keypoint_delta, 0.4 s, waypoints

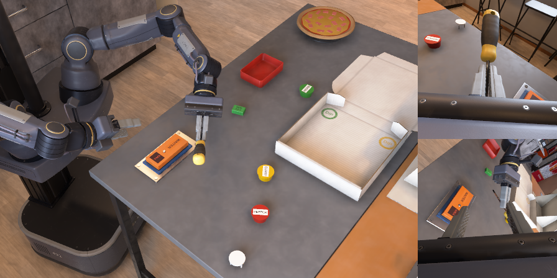R -250 874 851, 67 45 59, 65 -74 -17, 60. L -61 960 890, -9 40 -91, -99 -10 5, 5. Camera 1085, -3 74 68, 100 4 0

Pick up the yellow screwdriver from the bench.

R567473553496521476463503546 L538493599404463532388460513
